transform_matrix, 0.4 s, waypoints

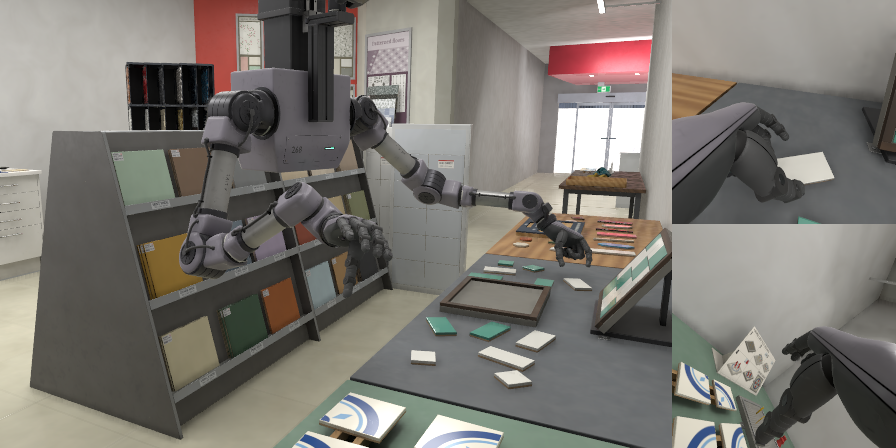R 546 -352 225, 57 -56 -61, 69 -8 72, 96, tips 15 -12 123, 26 105 124, 5 106 125, -16 106 122, -40 102 103. L 561 622 62, 36 -44 -82, -70 -71 7, 40, tips 15 -9 125, 24 -84 126, 5 -43 74, -11 -40 66, -27 -38 59. Base. Camera 1104 -1034 467, -66 73 -18, 74 67 1
right matrix: 0.450 0.691 0.565 0.546 0.827 -0.084 -0.556 -0.352 -0.336 0.718 -0.610 0.225; gripper: 0.096; thumb: 0.015 -0.012 0.123; index: 0.026 0.105 0.124; middle: 0.005 0.106 0.125; ring: -0.016 0.106 0.122; little: -0.040 0.102 0.103
left matrix: 0.614 -0.702 0.360 0.561 -0.549 -0.708 -0.444 0.622 0.567 0.075 -0.820 0.062; gripper: 0.040; thumb: 0.015 -0.009 0.125; index: 0.024 -0.084 0.126; middle: 0.005 -0.043 0.074; ring: -0.011 -0.040 0.066; little: -0.027 -0.038 0.059
base: 0.000 0.000 0.000

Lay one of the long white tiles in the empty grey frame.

right matrix: 0.450 0.691 0.565 0.546 0.827 -0.085 -0.556 -0.352 -0.336 0.718 -0.610 0.224
left matrix: 0.614 -0.702 0.360 0.574 -0.549 -0.708 -0.444 0.609 0.567 0.075 -0.820 0.021; gripper: 0.033; thumb: 0.015 -0.015 0.125; index: 0.023 -0.077 0.126; middle: 0.005 -0.043 0.073; ring: -0.011 -0.040 0.065
